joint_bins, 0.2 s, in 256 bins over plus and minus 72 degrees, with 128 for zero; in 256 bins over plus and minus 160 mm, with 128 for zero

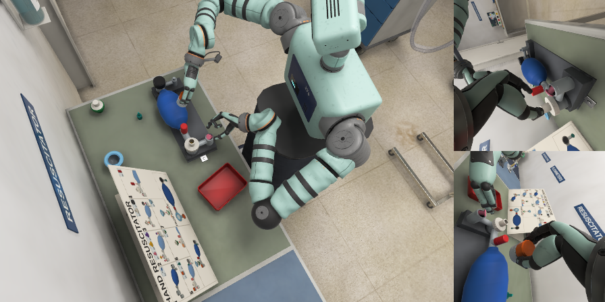R joints 47 62 -29 131 85 -69 17, 456 -123 189, 37 10 -92, 36 90 24, 28, tips 13 18 104, 20 59 106, 6 59 105. L joints 64 34 -76 139 34 -109 46, 390 -4 123, 80 18 -57, -22 97 0, 23, tips 13 -14 105, 13 -63 106, 5 -36 62. Torso joints 235. Base. Camera 576 465 1156, -19 -34 -92, -95 30 8

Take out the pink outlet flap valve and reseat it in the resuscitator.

125 129 132 127 128 130 124 43 129 129 128 128 128 128 128 128 128 125 121 125 127 124 119 130 47 128 122 127 129 136 126 128 128 127 128 128 128 128
